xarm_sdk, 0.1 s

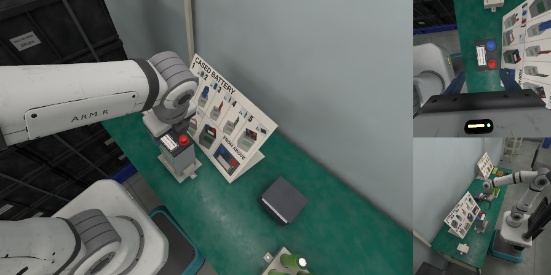R 366 55 1101, 3 26 -97, 100 -10 0, 80. Base. Camera 228 -207 1537, 37 35 -86, 69 -73 0
arm.set_servo_cartesian([365.9, 54.8, 1101.2, 179.7, -14.9, 84.5])
arm.set_gripper_position(619)
base.move(0.0, 0.0, 0.0)

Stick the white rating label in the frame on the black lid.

finish()
